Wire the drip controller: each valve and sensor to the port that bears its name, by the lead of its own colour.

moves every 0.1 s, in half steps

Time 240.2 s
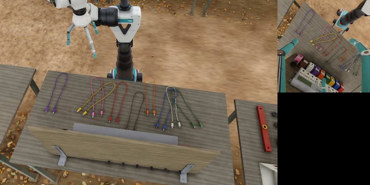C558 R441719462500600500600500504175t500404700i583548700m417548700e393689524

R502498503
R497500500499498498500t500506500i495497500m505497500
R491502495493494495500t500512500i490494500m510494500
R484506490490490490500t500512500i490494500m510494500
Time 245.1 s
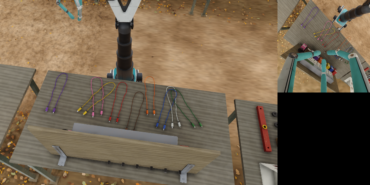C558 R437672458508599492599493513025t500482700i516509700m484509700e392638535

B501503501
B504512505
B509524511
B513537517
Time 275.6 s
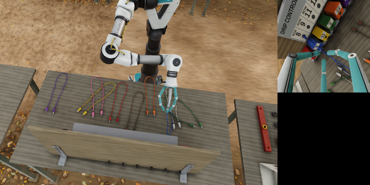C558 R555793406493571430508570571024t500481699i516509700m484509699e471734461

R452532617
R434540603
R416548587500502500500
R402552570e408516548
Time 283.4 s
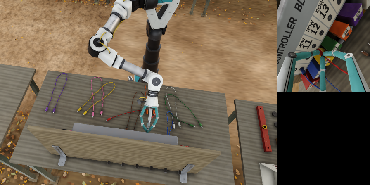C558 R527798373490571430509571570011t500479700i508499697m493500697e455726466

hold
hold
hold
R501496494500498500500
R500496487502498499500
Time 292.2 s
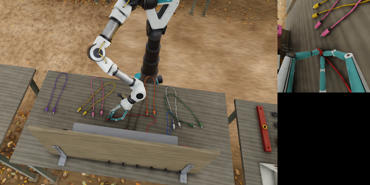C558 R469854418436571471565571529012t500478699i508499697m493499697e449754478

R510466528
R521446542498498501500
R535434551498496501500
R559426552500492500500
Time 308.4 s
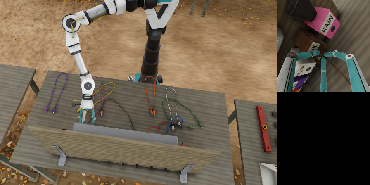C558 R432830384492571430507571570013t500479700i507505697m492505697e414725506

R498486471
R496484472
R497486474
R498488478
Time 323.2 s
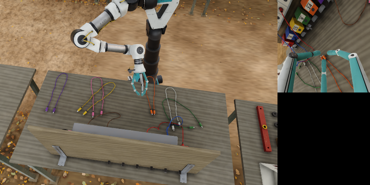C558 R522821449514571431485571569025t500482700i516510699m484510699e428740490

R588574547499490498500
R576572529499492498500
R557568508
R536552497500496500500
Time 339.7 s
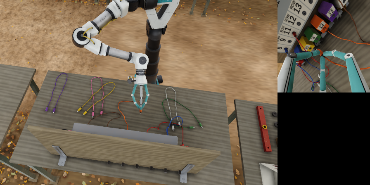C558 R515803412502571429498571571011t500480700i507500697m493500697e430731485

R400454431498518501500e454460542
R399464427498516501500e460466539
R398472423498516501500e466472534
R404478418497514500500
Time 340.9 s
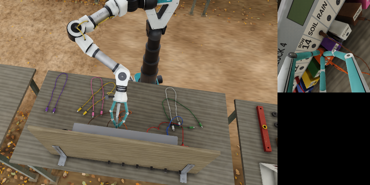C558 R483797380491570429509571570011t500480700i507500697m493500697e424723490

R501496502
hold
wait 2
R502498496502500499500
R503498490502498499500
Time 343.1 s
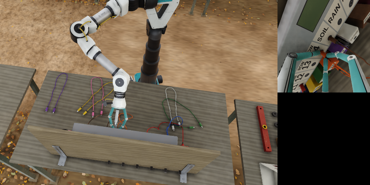C558 R482795369492572431508569572019t500481700i507512698m492512698e429722485

R496498488i481486492m519487492
R499504496
R501508504
R502508509e493500508
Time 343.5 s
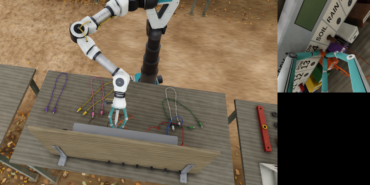C558 R482796370492572431509569571015t500481700i508508698m492508698e428722485

R501508514e492500509
R504506518e492500509
R504504515e493502508
Ri481496493m519497493e497498502
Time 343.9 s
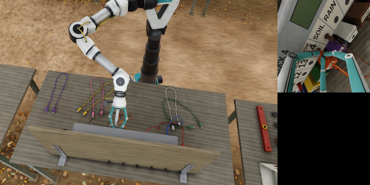C558 R482797372492571430509570571010t500481700i507501697m492501697e427722486

Ri481498493m519499493
Ri482499493m519500493
Rt500501499
hold
Rt500501500i511510503m490510503
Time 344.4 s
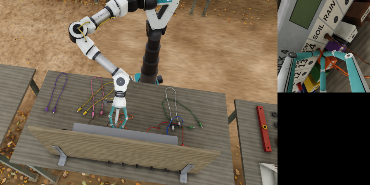C558 R482798372492571430509570571010t500481699i507501697m492501697e427722486

Ri513512503m488512503
Ri514513503m487513503
Ri505503501m495503501
R502494509i498498500m501498500
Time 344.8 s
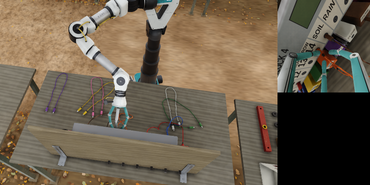C558 R483798372492571430509570571031t500481700i520513700m481513700e427722486

R502488519m503496500
R504478538
R504466560i499499500m501499500
R507464586500502500500
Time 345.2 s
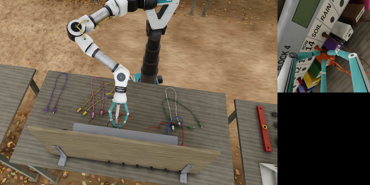C558 R483794379492571430509570571025t500481700i516510700m483509700e425721489

R506466610500504500500
R504478627500508500500
R500494635500512500500
R490512636500516500500
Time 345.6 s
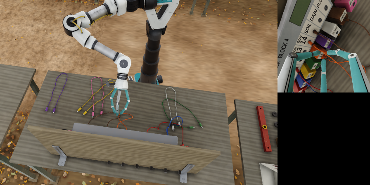C558 R483791400489571431512570570025t500481700i516510700m483509700e418721498

R475528629501518502500
R455540620501520502500
R439548610500522500500
R426554600500522500500
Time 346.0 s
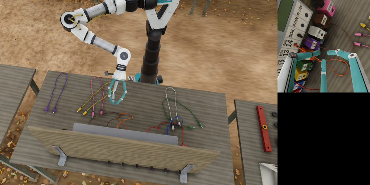C558 R475799420480571432520570568025t500481700i516510700m483509700e413722508

R418558590500524500500
R412562582501524502500
R408562578500524500500
R406564574500522500500
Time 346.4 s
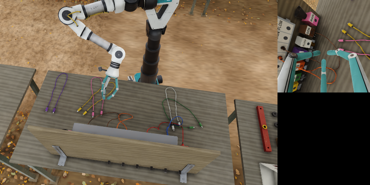C558 R459809434471571436529570565025t500481700i516510700m483509700e408722518

R403564571500522500500
R404568569501520502500
R403570564501520502500
R407574556500518500500
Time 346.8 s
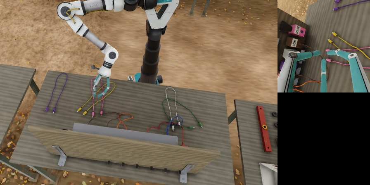C558 R442821445463571440537570561025t500481700i516510700m483509700e405719527

R411578545500514500500
R423576528500512500500
R439570510
R460552498
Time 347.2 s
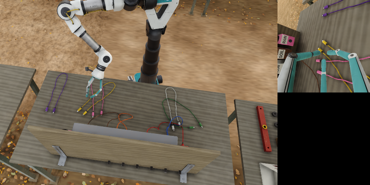C558 R429834449460571442541571558025t500481700i516510700m483509700e405719528

hold
R494510499
hold
hold
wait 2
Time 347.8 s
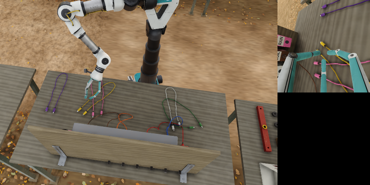C558 R427837449460571442541570558025t500481700i516510700m483509700e405720527

hold
R503496500
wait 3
R487506487500502500500t500503500i497498500m504498500
R472516471t500505500i495497500m506497500
R457528455t500505500
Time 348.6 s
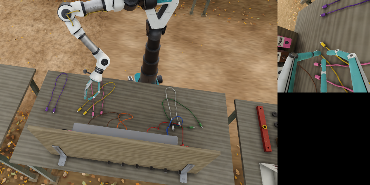C558 R425838447459571443541570558019t500484700i514508700m486508700e405721526

R450536450498502501500t500511496i486492494m514492494
R456544454498504501500t500501500i499499500m501500500
R463548463
R477550475t500496502m494503502
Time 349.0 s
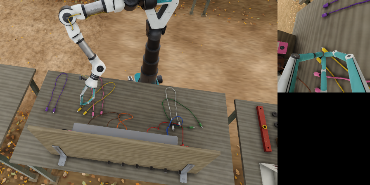C558 R417846439458571443542571557009t500488699i509505699m491505699e407724522

R486546486
R495536494m499500500e513518472
R498526497
hold
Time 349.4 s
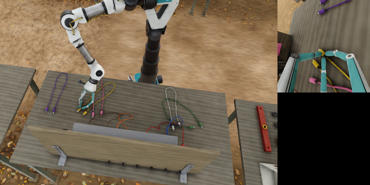C558 R415853437458571443542571557013t500487699i511506700m489506700e409728517

hold
hold
Rt500493500i487494495m513494495
Rt500486500i478489490m522489490
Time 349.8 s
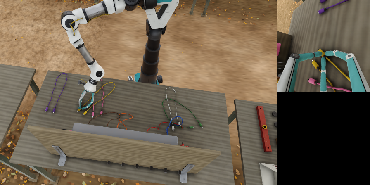C558 R415853436458571443542571557010t500486699i509504699m491504699e410728516

R501500502t500488500
Rt500498500i482495492m519495492
Rt500504500i482500493m518500493
Rt500505500
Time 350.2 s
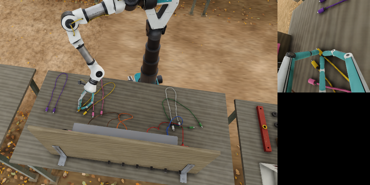C558 R415854436458571443542571557012t500478699i508498697m493498697e410728516

hold
hold
hold
R502474503
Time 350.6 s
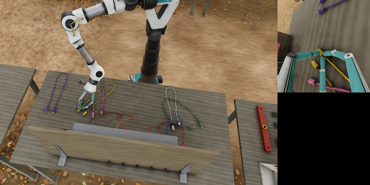C558 R415854436458571443542571557011t500480699i507500697m493500697e410728516

R504450502
R506418498500498500500
R509396495500496500500
R515378490500492500500
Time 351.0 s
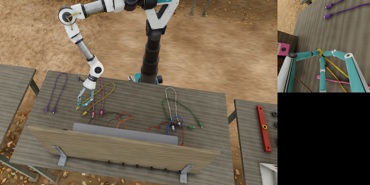C558 R416841436459571443541570558011t500480699i507500697m493500697e407723522

R522368485498488501500
R528366478498486501500
R533366474498484501500
R539368469500482500500
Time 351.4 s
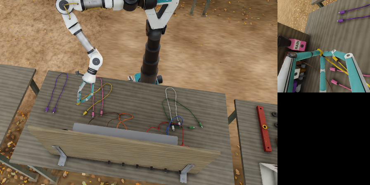C558 R420819431463571440536571561011t500480699i507500697m493500697e404715533

R544370465500480500500
R547374463497480500500e494484541
R550376460497480500500
R550378460498478501500
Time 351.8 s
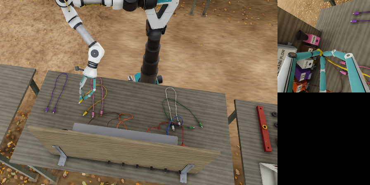C558 R428798425471571435529571564011t500480699i508500697m493500697e403711540

R552376459498478501500
R552376459498476501500
R552376459497476500500
R553376463500476500500
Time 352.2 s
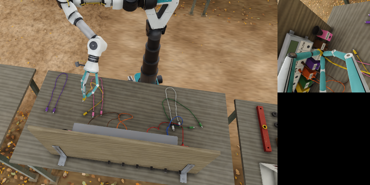C558 R437777417480570431520571567011t500480699i508500697m493500697e402709541

R551376467500476500500
R554374475500476500500e503504488
R554372481497476500500e501506492
R554370491497478500500
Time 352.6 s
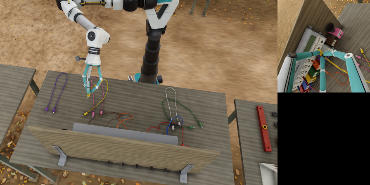C558 R446756412490570429510572569011t500480699i507500697m493500697e403710539

R553370499498478501500
R553370509500480500500
R552370515500480500500
R553370525500482500500
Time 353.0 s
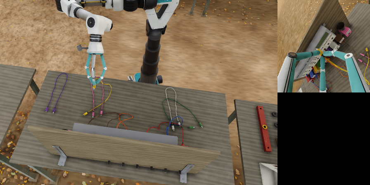C558 R456735413498570428502572570011t500480699i507500697m493500697e403710535

R552372530500482500500
R553372535500484500500
R551374536500486500500
R550380534
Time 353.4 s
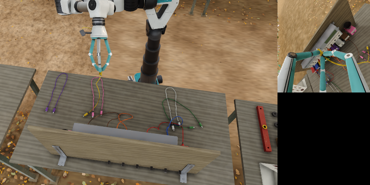C558 R464713418505570428495572569011t500480699i508500697m493500697e405709527

R547390534
R545404528500498500500
R543418525e523480446
R543426522e523478449
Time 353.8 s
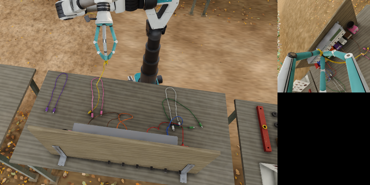C558 R472698422506570428494572569011t500480699i508500697m493500697e410707514

R543430522e526472452
R543430522
R542430521
R542430521
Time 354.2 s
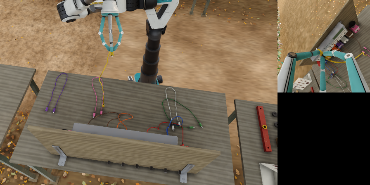C558 R479686425506570429495572569011t500480699i508500697m493500697e415701504

R542430521
R543430522e532454467
R545430521e526444482
R543430522e522436495
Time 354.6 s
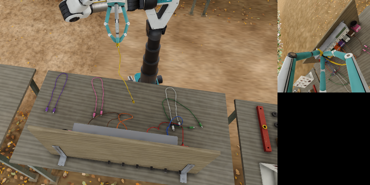C558 R485675428506570429495572570011t500480699i508500697m493500697e422693496

R543430522e520434502
R542430521e519432508
R542430521e518432514
R543430522e519430518
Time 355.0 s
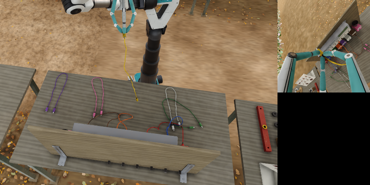C558 R492664431506570429494572570011t500480699i508500697m493500697e427680496

R541432523e520432522
R540434522e519436524
R535440518e517444522
R526458513e511464517
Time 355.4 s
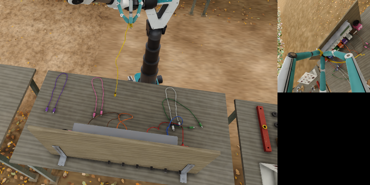C558 R499653433506570429494572570011t500480699i508500697m493500697e431668499

hold
hold
hold
hold
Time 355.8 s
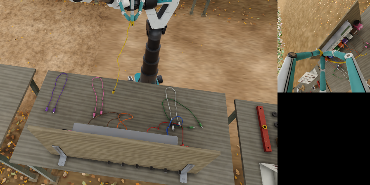C558 R499652434506570429495572570011t500480699i508500697m493500697e432665500

hold
hold
hold
R502498506
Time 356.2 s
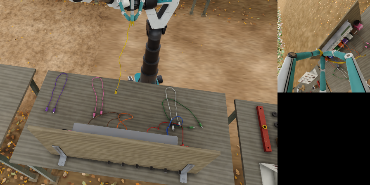C558 R499652434506570429494572569011t500480699i508500697m493500697e432665500

hold
hold
hold
hold
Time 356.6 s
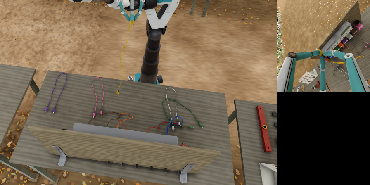C558 R499652434506570429494572569011t500480699i508500697m493500697e432665500

hold
hold
hold
hold
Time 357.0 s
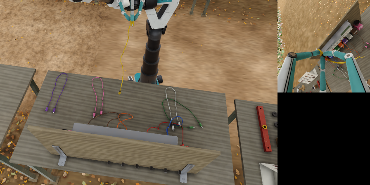C558 R499652434506570429494572569011t500480699i508500697m493500697e432665500

hold
hold
hold
hold
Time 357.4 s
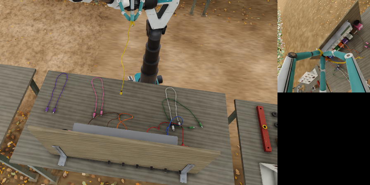C558 R499652434506570429494572569011t500480699i508500697m493500697e432665500

hold
hold
hold
hold
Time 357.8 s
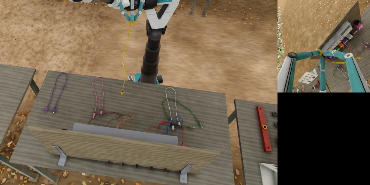C558 R499652434506570429494572569011t500480699i508500697m493500697e432665500

hold
hold
hold
hold
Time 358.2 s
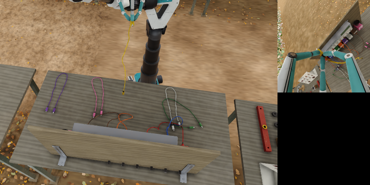C558 R499652434506570429494572569011t500480699i508500697m493500697e432665500

hold
hold
hold
hold
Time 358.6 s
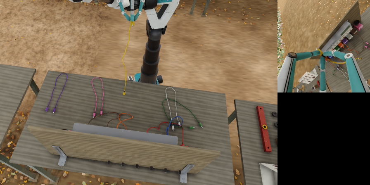C558 R499652434506570429494572569011t500480699i508500697m493500697e432665500

hold
hold
hold
hold
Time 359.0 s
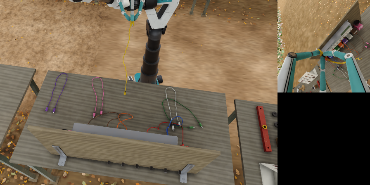C558 R499652434506570429494572569011t500480699i508500697m493500697e432665500

hold
hold
hold
hold
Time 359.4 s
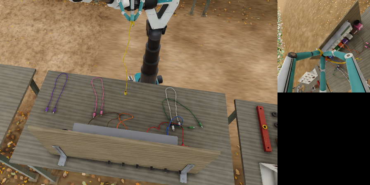C558 R499652434506570429494572569011t500480699i508500697m493500697e432665500

hold
hold
hold
hold
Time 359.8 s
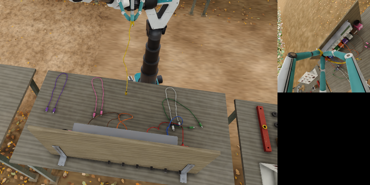C558 R499652434506570429494572569011t500480699i508500697m493500697e432665500

hold
hold
hold
hold
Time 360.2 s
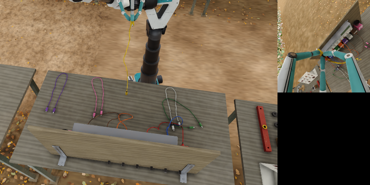C558 R499652434506570429494572569011t500480699i508500697m493500697e432665500

hold
hold
hold
hold
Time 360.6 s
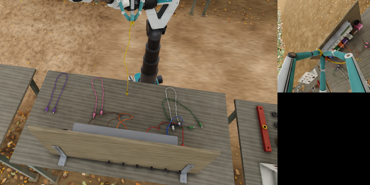C558 R499652434506570429494572569011t500480699i508500697m493500697e432665500

hold
hold
hold
hold
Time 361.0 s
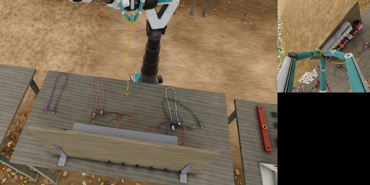C558 R499652434506570429494572569011t500480699i508500697m493500697e432665500

hold
hold
hold
hold
